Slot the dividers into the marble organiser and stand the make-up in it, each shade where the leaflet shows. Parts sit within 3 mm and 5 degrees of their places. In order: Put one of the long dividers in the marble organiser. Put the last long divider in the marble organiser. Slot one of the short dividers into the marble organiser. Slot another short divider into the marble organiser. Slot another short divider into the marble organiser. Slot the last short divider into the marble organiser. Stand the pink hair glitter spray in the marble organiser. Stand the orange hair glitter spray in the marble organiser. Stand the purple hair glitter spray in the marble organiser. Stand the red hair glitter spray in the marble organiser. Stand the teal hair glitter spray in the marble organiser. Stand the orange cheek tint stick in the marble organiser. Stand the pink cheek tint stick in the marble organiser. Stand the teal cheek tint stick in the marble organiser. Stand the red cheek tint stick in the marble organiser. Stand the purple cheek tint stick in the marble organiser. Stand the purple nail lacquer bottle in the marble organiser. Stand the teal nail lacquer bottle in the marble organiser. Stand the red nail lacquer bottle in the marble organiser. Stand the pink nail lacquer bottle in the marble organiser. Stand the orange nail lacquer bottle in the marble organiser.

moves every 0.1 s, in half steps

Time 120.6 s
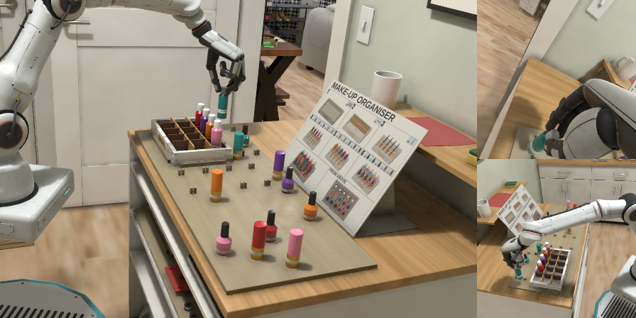C524 R498625682501600501600498508010t522550676i534582678m508581678r486557587l470557578e393554599

R425470452500506500500
R422488449500506500500r500501496l500501497
R426494451
R447504465497502500500r500501497l500501497
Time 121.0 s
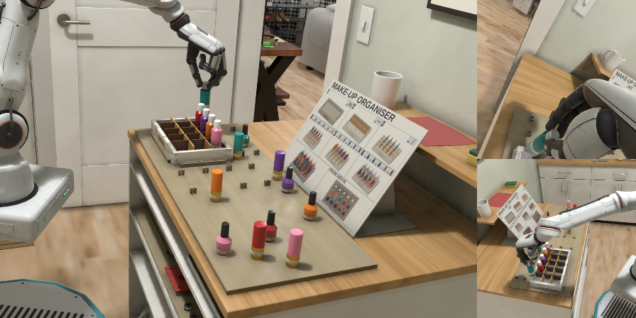C524 R482621672503600502600497504010t522550676i534582678m509581678r486558582l469559574e380546587

R468510479
R484510489497502502500r499502498
hold
R499498498
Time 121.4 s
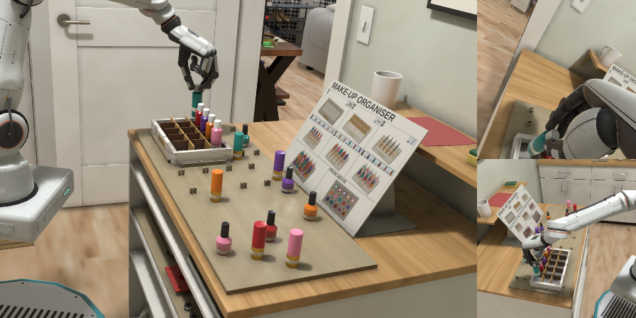C524 R478622669503600500600497503010t522550677i534582678m509581678r486560580l469559572e377545584

hold
R499500498
R499508498502500503500
R498518497
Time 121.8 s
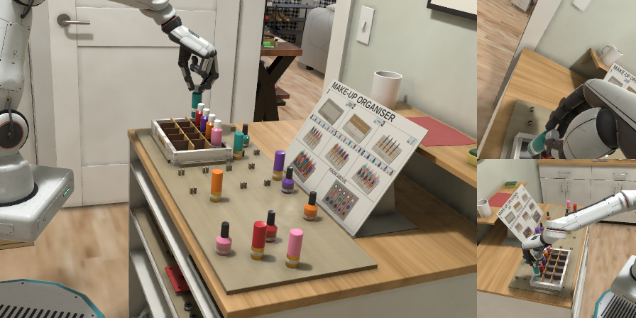C524 R478623669502600500600498503010t522550677i534582678m509581678r486560580l469559572e378545585

R499530496
R499538498503500500500
R499536498
R499528496
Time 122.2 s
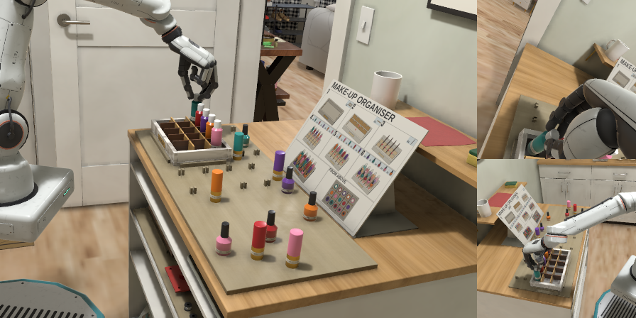C524 R478630669501600502600499503010t522550677i534582678m509581678r486560580l469559572e378545585

R499520496
R499512498
hold
hold
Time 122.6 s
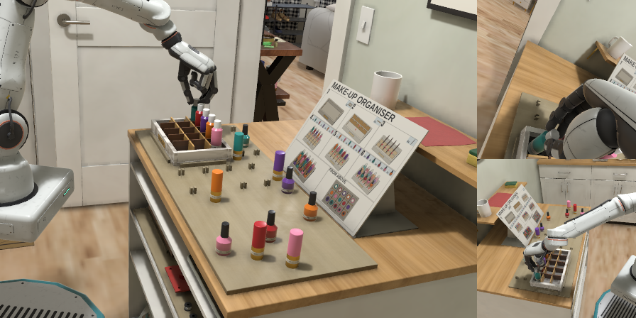C524 R478634669501600502600499503011t522550677i534582678m509581678r486560580l469559572e379545586

hold
R499500498t500506498i499497499m500497499
R499502498t501500500i500499500m500499500
Rt500499500i500501500m500501500
Rt500499500i500502500m500502500
R499500498t500498500i500503500m500503500
R499492498t500498500i500503500m500503500
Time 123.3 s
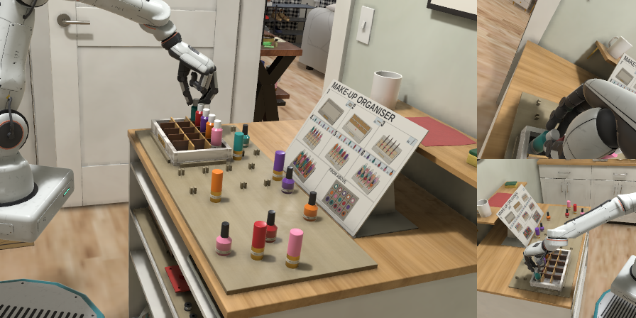C524 R478635669501600502600499503015t522547677i534584678m509584678r486560580l469559572e379545586

R499468496500502500500t500492500i500508500m500509500r500500504l501498505
R501444489500506500500t500492500i500509500m500510500r500498505l500498505
R506436459500512500500i500506500r500496506l501498508
R512442427500518500500r500498507
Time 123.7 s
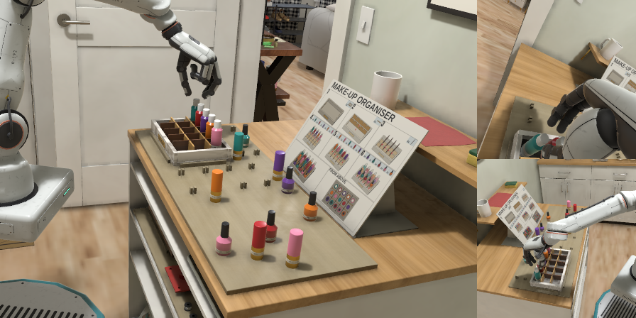C524 R479625665501600502600499498033t522539677i534594678m509594678r486558585l469557578e377545583

R516460406498524501500r500500506l500500504
R517482395498526501500r500501505l500500502
R519496391498528501500r500500503l500500502
R518498390498530501500r500500502
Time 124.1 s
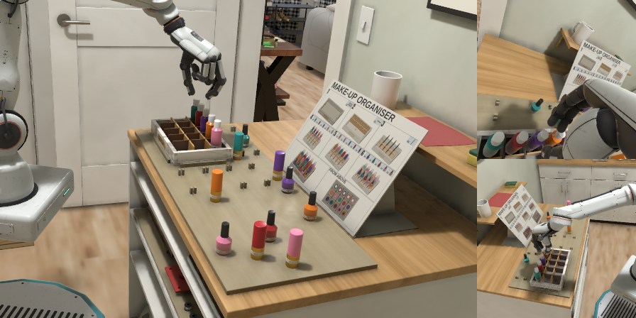C524 R483620643501600502598500479034t522539677i534594678m509594678r486557592l469556583e372543576

R519498391497530500500l501499501
R518500390496532501500r500500501l501499501
R519500391496532501500l501499501
R519500391497532500500
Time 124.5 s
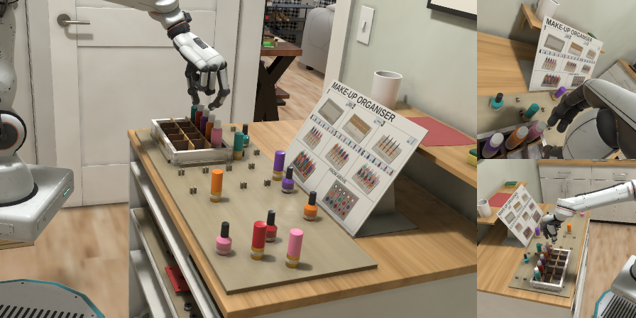C524 R488620620501600502590500456034t522539677i534594678m509594678r486557594l470555584e370542572

R519498391497532500500
R519498388496534501500
R519500388496534501500
R519502388497532500500
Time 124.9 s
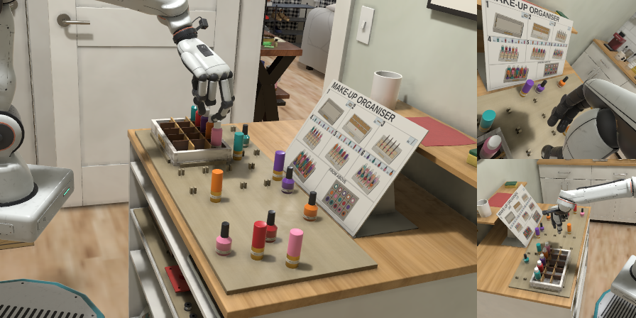C524 R492620596501600501576500436034t522539677i534594678m509594678r486557594l470555584e370542570

R519504391497532500500
R518508392497530500500
R518518392496530501500
R517528395496528501500
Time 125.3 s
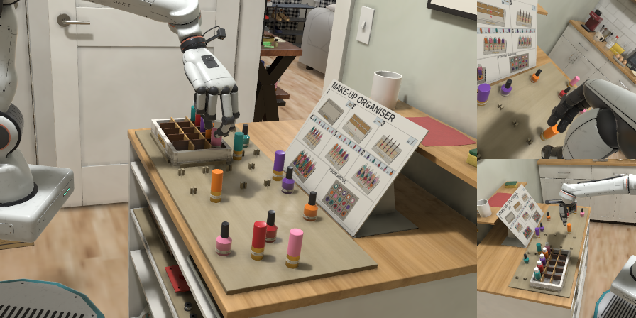C524 R497622573500600501560501420034t522539677i534594678m509594678r486557594l470555584e374543570

R515546412497524500500
R512560427497522500500
R507560457497518500500
R502550480497512500500
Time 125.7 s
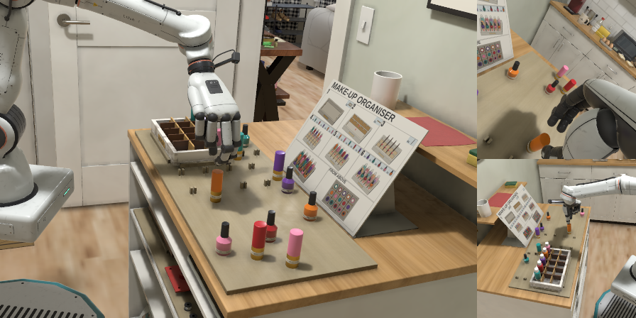C524 R500633557500600501546501411034t522539677i534594678m509595678r486557594l470555584e381544569

R499528496
hold
hold
hold
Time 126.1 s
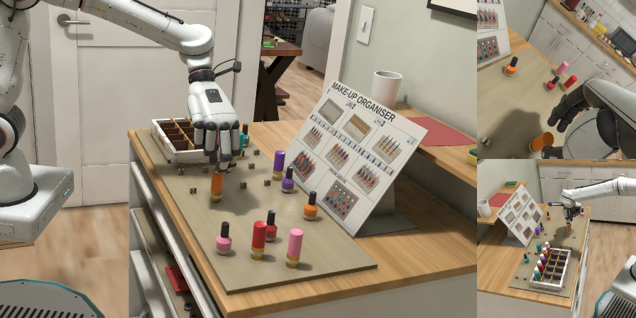C524 R500637557500600500544500410034t522539677i534594678m509594678r486557594l470555584e382544570

R499500498
hold
hold
R497500500
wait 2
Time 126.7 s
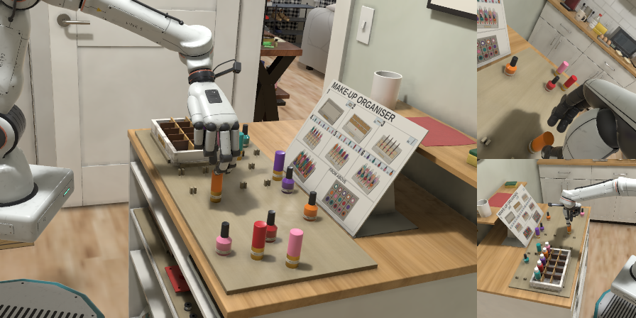C524 R500637557500600500544500410034t522539677i534594678m509594678r486557594l470555584e382544570

R500498500
hold
R499508498t500506500i500495500m500495500
R499522498
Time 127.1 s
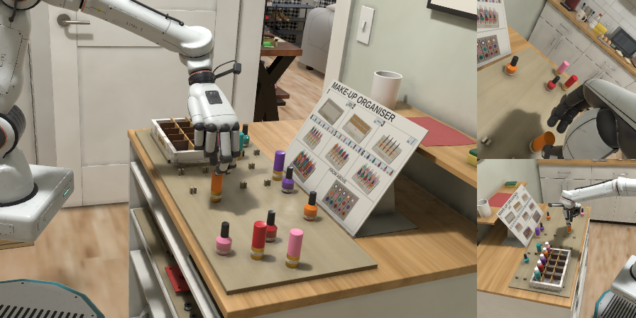C524 R500638557500600500544500410032t522540677i534593678m509593678r486557594l470555584e383544570

R499530498t500505500i500494500m500495500
R499528498t500505500i500494500m500495500
R497518500i500494500m500495500
R497510500t500501500i499499500m501500500
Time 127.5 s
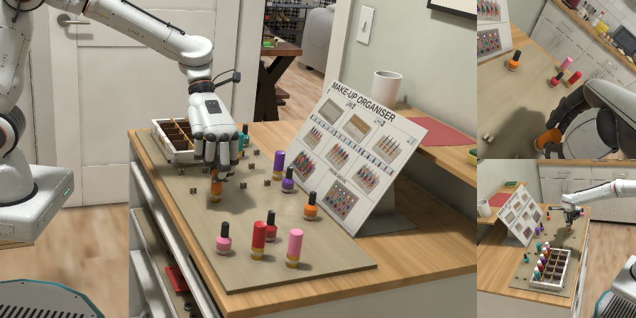C524 R500644557500600500544500410020t522544677i534585679m509587678r486557594l470555584e385545570

Rt500506498i499498499m500499499r500500499l500500499
Rt500511496i499497498m500496497r500500496l501501496
Rt500511497i499495499
Rt500508498i499496499m500496499r500500496l501501496
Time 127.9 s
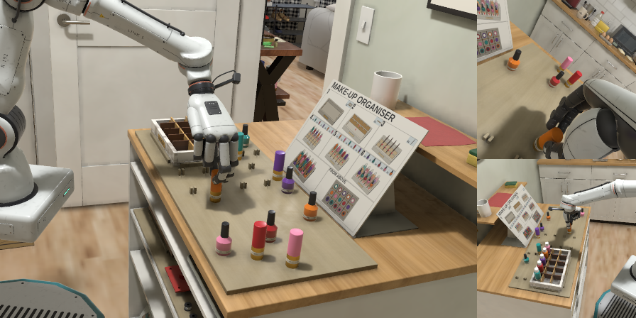C524 R500644557500600500544500410019t522546676i534585678m509588677r486557590l470556581e385545570

R498484501r500500496l501501497
R497458502500502500500t501508498r500500496l501501497
R492436519r500501496l500501497
R485426542m500495498r500501496l500501497
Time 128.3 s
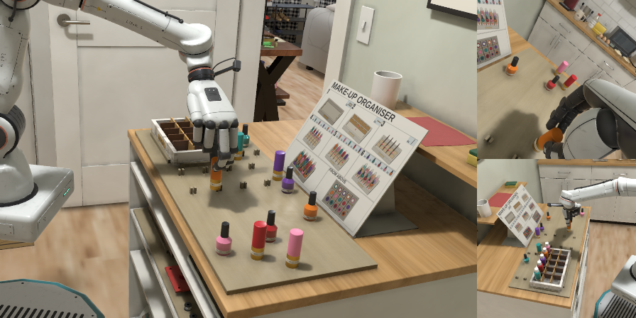C524 R499635560500600500543500410019t522546676i534585678m509588678r486558585l470558576e382544570

R478434566t501510497r500501496l500501497
R472450585500502500500t501511497i499495498m500494497r499501496l500501497
R473468595t501512497r499501497
R472480601t501511497r499502498
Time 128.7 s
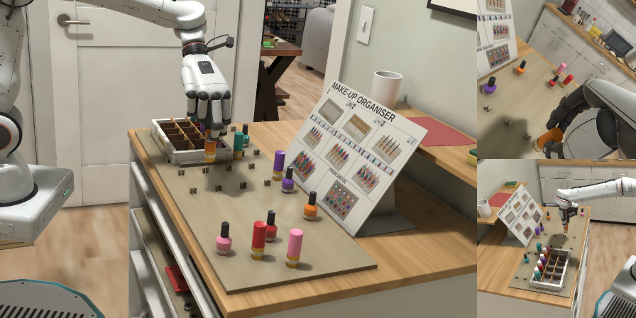C524 R493625579502600499542499409019t522546676i534585678m509588677r486559580l469559573e378543572

R470490602500502503500
R469496600r500502499
R469498603501502502500
R468500601
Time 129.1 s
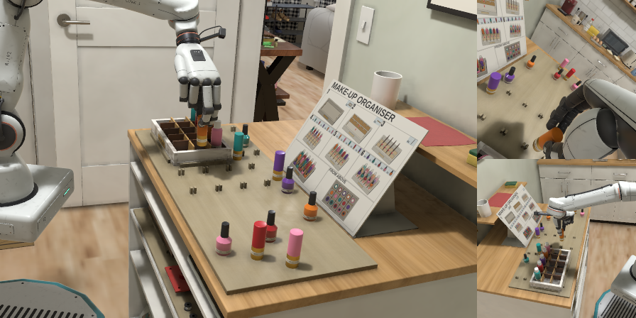C524 R487624601501600498540498409019t522546676i533585678m509588677r486560580l469559573e380544577

R468500601
R469500600501502502500
R469500600
R469502603
